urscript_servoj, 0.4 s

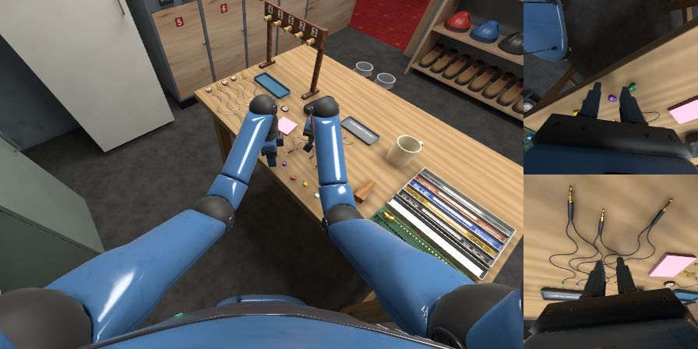R joints -3 34 80 -7 -95 21, 691 -209 42, 34 -11 -94, 34 94 1, 23. L joints -23 41 71 9 -108 -68, 604 -44 46, -1 -16 -99, 100 -7 0, 35. Torso joints 622. Camera 102 0 686, 56 -1 -83, -1 -100 0
servoj([-0.0563, 0.5890, 1.4043, -0.1258, -1.6549, 0.3737]) # right
rq_move(193) # right
servoj([-0.4038, 0.7102, 1.2356, 0.1581, -1.8930, -1.1866]) # left
rq_move(160) # left
set_torso([0.622])

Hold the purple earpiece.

servoj([0.0244, 0.6570, 1.2349, -0.2888, -1.4083, 0.5715]) # right
rq_move(201) # right
servoj([-0.5654, 0.9063, 0.8562, -0.0848, -1.8078, -1.0977]) # left
